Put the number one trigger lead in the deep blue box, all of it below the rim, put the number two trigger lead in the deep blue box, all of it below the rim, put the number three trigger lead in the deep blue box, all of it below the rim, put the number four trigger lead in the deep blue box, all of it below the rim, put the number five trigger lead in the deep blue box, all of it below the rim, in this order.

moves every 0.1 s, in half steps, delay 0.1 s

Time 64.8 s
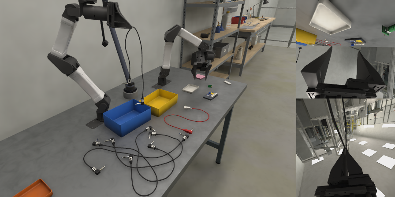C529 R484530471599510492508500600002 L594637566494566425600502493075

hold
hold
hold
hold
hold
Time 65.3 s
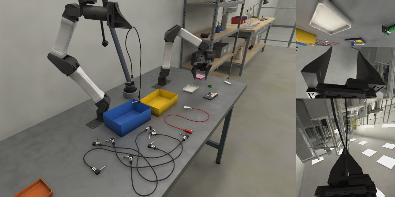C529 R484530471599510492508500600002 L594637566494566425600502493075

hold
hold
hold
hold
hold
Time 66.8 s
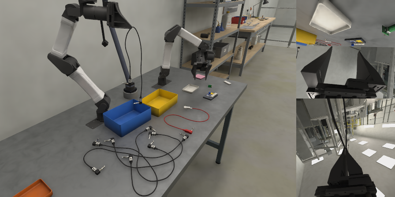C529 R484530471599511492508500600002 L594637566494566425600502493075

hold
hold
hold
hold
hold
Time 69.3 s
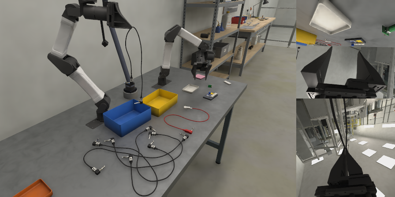C529 R484530471599511492508500600002 L594637566494566425600502493075

hold
hold
hold
hold
hold
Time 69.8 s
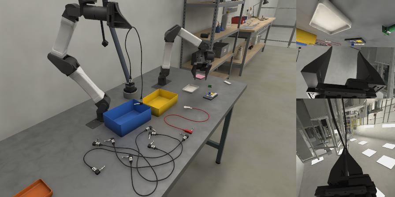C529 R484530471599511492508500600002 L594637566494566425600502493075

hold
hold
hold
hold
hold
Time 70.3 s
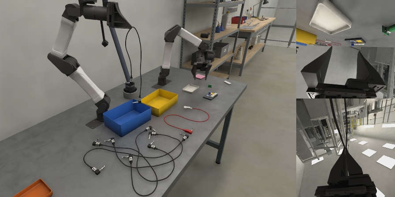C529 R484530471599511492508500600002 L594637566494566425600502493075

hold
hold
hold
hold
hold
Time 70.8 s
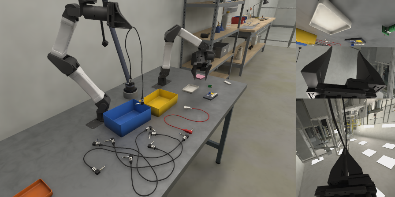C529 R484530471599511492508500600002 L594637566494566425600502493075

hold
hold
hold
hold
hold
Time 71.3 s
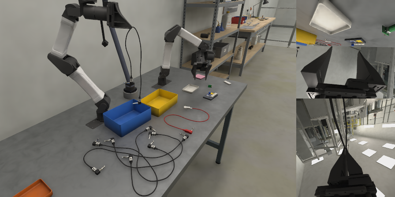C529 R484530471599511492508500600002 L594637566494566425600502493075

hold
hold
hold
hold
hold
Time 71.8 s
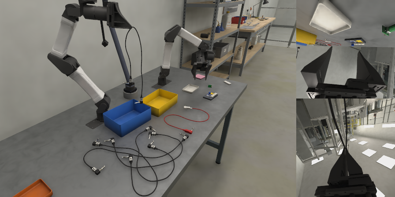C529 R484530471599511492508500600002 L594637566494566425600502493075

hold
hold
hold
hold
hold
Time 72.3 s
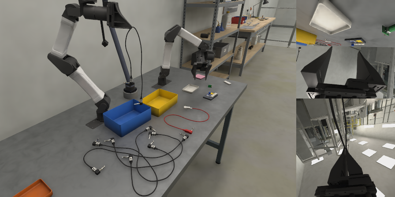C529 R484530471599511492508500600002 L594637566494566425600502493075

hold
hold
hold
hold
hold
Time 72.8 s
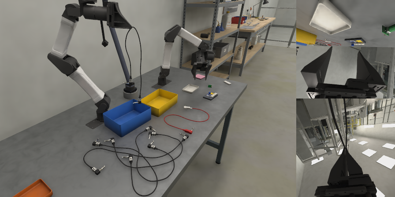C529 R484530471599511492508500600002 L594637566494566425600502493075

hold
hold
hold
R490540480502512517500
R476574457505526533500
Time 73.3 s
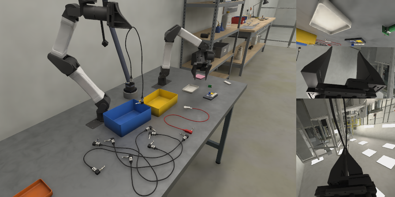C529 R484530471599511492508500600002 L594637566494566425600502493075

R452604425510550542500
R430618402517570544500
R406604388520588535500
R394580386520598525500
R406574423521578524500
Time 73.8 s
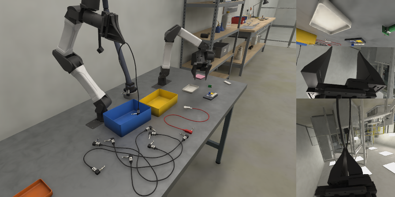C529 R473546450580532449554501584002 L594637566494566425600502493075

R434580473524544527500
R482590534521492524500
R529592587517444519500
R562590616513416515500
R579580617509406516500
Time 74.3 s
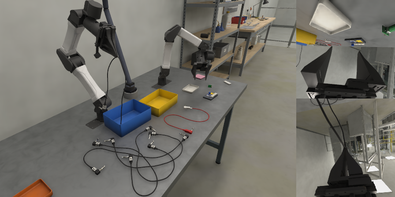C529 R471561456577548458547500588002 L594637566494566425600502493075

R596566594506410519500
R614552581504406520500
R622548584503398519500
R620556594500394516500
R612574606501408510500
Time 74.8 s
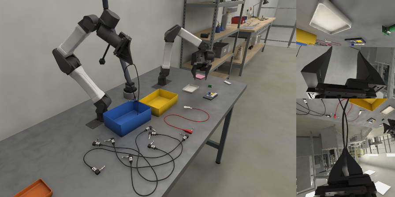C529 R488574470578563503497499600002 L594637566494566425600502493075

R603588617500430503500
R600600620499458496500
R603606614499484490500
R607606603500506484500
R610602595503520482500
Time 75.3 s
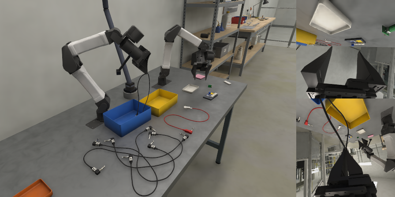C529 R501596493567569528463498593002 L594637566494566425600502493075

R604584579504524480500
R592564562504524480500
R571532538
hold
hold
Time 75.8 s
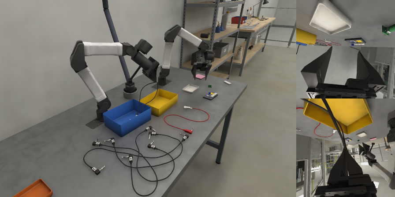C529 R512610505571567524469500595002 L594637566494566425600502493075

hold
R513500502503506495500
hold
hold
hold
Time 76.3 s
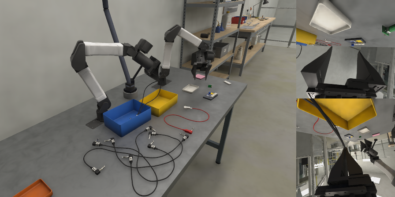C529 R515609505575563522472499596002 L594637566494566425600502493075

hold
hold
hold
hold
hold
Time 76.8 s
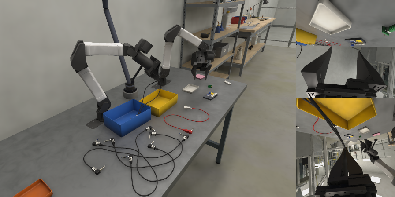C529 R515608505575563522472499596002 L594637566494566425600502493075

hold
hold
hold
hold
hold
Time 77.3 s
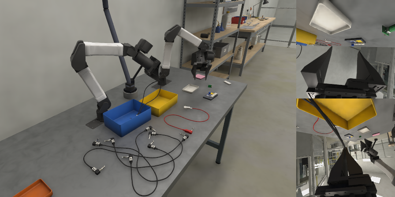C529 R515608505575563522472499596002 L594637566494566425600502493075

hold
hold
hold
hold
hold
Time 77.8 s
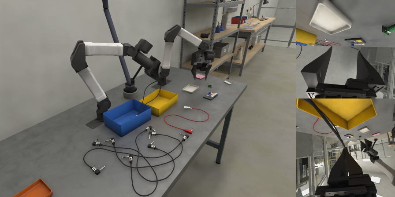C529 R515609505575563522472499596002 L594637566494566425600502493075

hold
hold
hold
hold
hold
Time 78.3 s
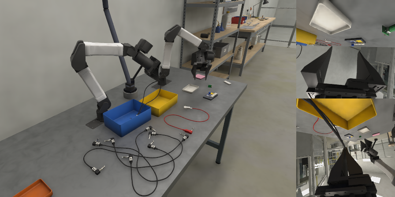C529 R515609505575563522472499596002 L594637566494566425600502493075

R486494491498490504500
R466484479497474508500
R431484465490450519500
R398484454481426530500
R374490454475410538500
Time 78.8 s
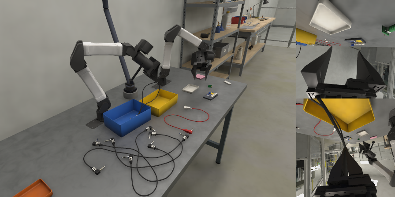C529 R512609501570567527464500593002 L594637566494566425600502493075

R355510454467398545500
R339548442460400551500
R332580427454408557500
R337602418451420554500
R347614411452430548500
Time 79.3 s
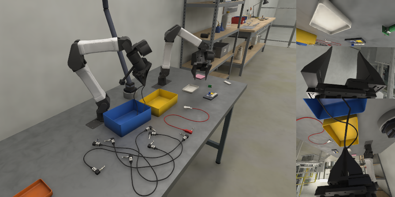C529 R493611490537586536426505567002 L594637566494566425600502493075

R356616406455440537500
R370606401462448523500
R387594399469456514500
R401584403477462507500
R423578413483470505500
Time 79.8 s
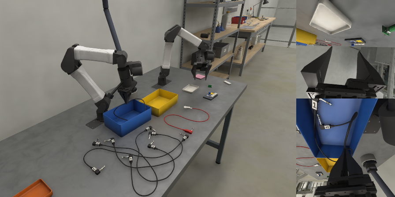C529 R468632474510597522410499544002 L594637566494566425600502493075

R442574423486478502500
R465572430489488502500
R483570432487500501500
R497562436489506499500
R504552444489510499500
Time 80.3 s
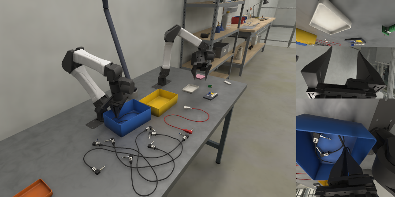C529 R457646461505598517410497544002 L594637566494566425600502493075

R508536458
R509522471
hold
R507508486495498497500
R503506492
